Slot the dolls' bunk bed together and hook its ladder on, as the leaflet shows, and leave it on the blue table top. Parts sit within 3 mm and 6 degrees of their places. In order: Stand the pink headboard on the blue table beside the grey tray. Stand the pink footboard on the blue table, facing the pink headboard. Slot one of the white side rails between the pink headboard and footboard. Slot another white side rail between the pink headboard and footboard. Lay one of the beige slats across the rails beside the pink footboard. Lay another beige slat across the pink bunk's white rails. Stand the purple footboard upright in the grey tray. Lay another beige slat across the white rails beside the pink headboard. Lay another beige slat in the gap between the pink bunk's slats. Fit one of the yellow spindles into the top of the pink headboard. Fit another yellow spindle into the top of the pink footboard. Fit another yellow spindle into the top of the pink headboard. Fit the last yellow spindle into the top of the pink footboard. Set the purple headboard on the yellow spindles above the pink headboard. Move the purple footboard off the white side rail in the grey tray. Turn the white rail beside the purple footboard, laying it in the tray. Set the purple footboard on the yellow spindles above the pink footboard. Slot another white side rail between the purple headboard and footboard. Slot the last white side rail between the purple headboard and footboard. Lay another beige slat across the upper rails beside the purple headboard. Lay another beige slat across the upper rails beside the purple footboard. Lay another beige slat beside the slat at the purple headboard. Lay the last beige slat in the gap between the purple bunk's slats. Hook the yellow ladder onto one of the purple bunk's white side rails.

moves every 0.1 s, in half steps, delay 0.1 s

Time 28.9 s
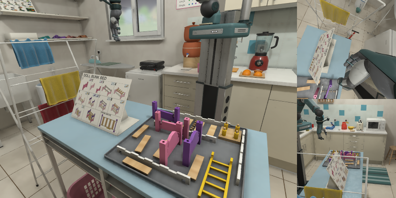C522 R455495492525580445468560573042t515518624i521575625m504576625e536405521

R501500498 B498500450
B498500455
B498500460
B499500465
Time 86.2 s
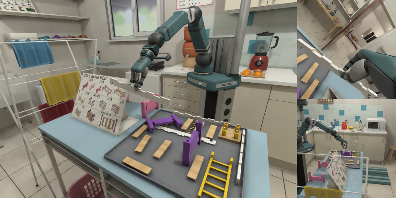C522 R484549415478597497445485418000t515536624i517554626m506544566e566472500

R478458593509502508500
R477460595509502510500
R478464597509504510500
R477470599509504508500
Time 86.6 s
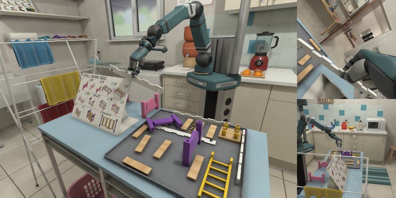C522 R480540435471596503445485418000t515536624i517554626m506544566e572465512

R477476599511504509500
R477482599511504509500
R478492593510506507500
R480502583508506506500
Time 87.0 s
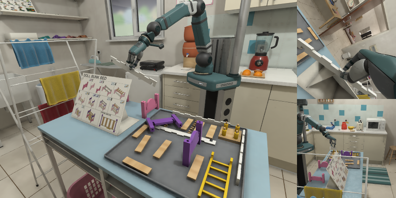C522 R476535456464593510443487419000t515536624i517554626m506544566e578460521

R482512573508504506500
R485522565508504506500
R486540564507504505500
R487560562507504505500
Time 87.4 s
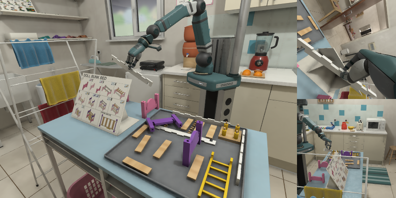C522 R473539471461591517441489420000t515536624i517554626m506544566e580459525

R489574541506502502500
R493578521
R497564507502500501500
R500542504
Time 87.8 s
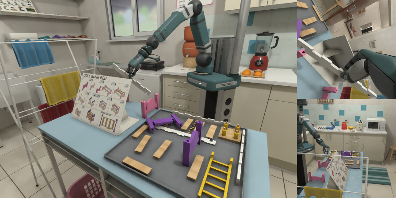C522 R471555479460589520440491421000t515536624i517554626m506544566e575460525

R501520503
hold
hold
R500500500
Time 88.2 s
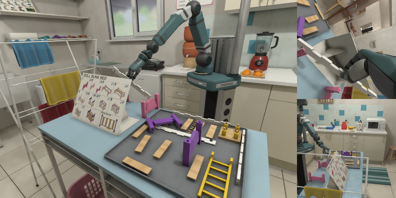C522 R471559479460589520440491421000t515536624i517554626m506544566e572461523

R500504500
R497522501499500502500
R496544500
R496556500499500502500
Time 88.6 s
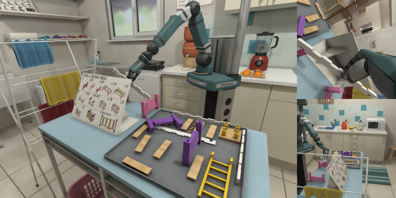C522 R471562479459589520440490421000t515536624i517554626m506544566e571462523

R497556501
R502546501
R502536501
R500532500
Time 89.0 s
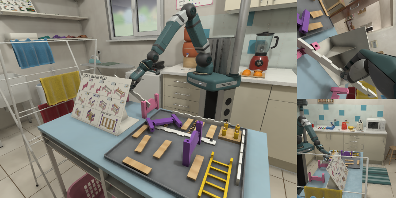C522 R470574479458589520440490421000t515536624i517554626m506544566e563466519

R500532500
R498532499
R497530501
R491528505499502502500
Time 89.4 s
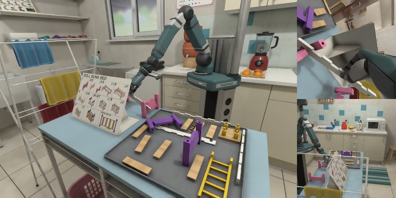C522 R470580479458589520440490421000t515536624i517554626m506544566e560468518

R487526510
R487524510499502502500
R488526508
R490528509500502500500
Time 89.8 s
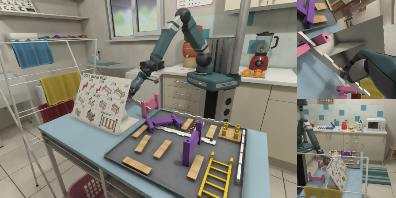C522 R467587481458588521439489422000t515536624i517554626m506544566e554472516

R490528509500502500500
R491526507
R493520506
R496506505
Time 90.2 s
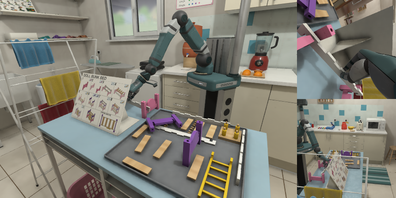C522 R466592482458588521438489422000t515536624i517554626m506544566e551475516

R499492502
R500490500500500500500
hold
hold
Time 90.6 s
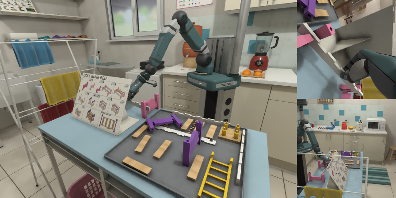C522 R465591482458588521438489423000t515536624i517554626m506544566e551475516

R499500502
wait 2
R498498504
R496496505499502502500
R496500505
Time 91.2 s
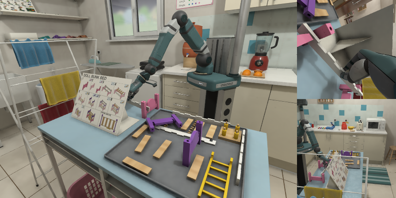C522 R465591483458588522438489423000t515536624i517554626m506544566e551475516

R497506503
R497510501
R500510500
R500512500
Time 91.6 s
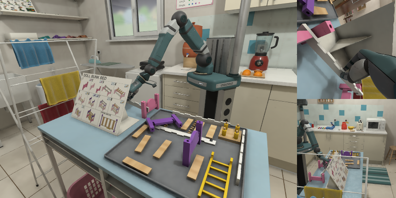C522 R464592483458588522437489423000t515536624i517554626m506544566e550476516

R502512501
R502508501
hold
R500500500
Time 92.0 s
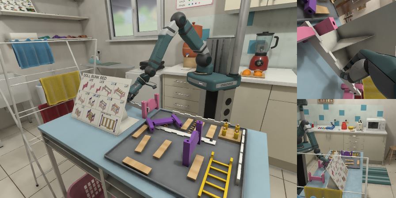C522 R464595483458588522437489423000t515536624i517554626m506544566e548477515

hold
hold
R500500500501500498500
R498500499
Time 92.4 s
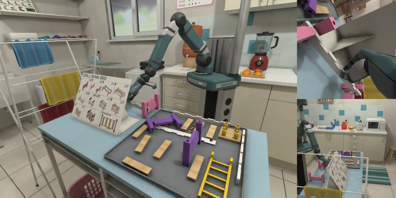C522 R464595483458588522437489423000t515536624i517554626m506544566e548477515

R498500499501500498500
hold
hold
R500506500
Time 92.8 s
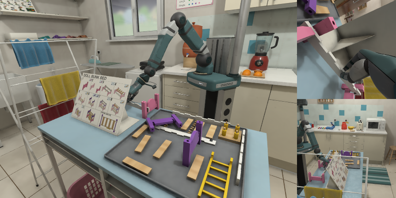C522 R464595483459588522437490423000t515536624i517554626m506544566e548477515

R499512502499500502500
R499514502
R498512504499500502500
R497508503
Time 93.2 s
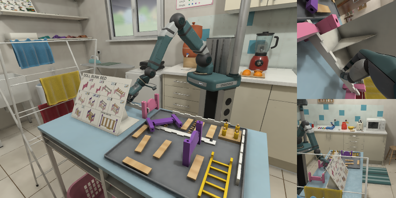C522 R464597484458588522437489423000t515536624i517554626m506544566e547479515

R497506501
R499506502500500500500
R499506502
R499510502
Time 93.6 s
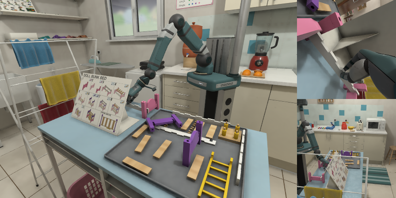C522 R464599484458588522437489423000t515536624i517554626m506544566e546480514

R499512502
hold
hold
Rt501507498i501492497
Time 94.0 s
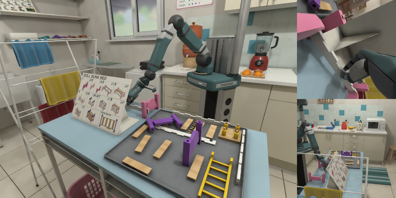C522 R464600484458588522437489423000t515535624i516554626m506544566e545481514

Rt500502499i500497499
Rt500499500i500501500
Rt500497500i500503500
Rt500495500i500505500
Rt501490500i499513499m500500502
Rt501494500i499511499
Ri499507500m500498505
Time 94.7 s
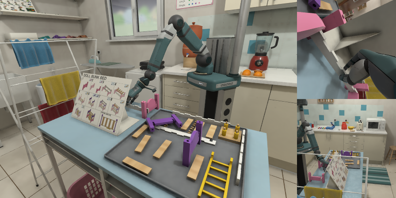C522 R464600484458588522437489423010t515528624i516563625m506544567e545481514

Ri499501500
Rm500499504
Ri500499500
Rm500500502
Rm500501502
R500496500t500503500i500496500m500501502
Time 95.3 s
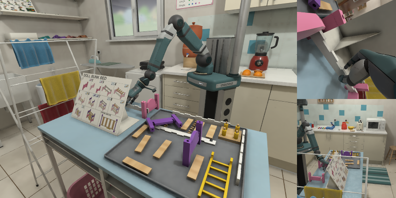C522 R463600484458588522437489423013t515527624i515567625m506542572e545481514

R501478498
R508460497499500497500t500503500
R528456490496502494500t500502500i501496499
R549460482493502491500t501512497i502487496m500501498
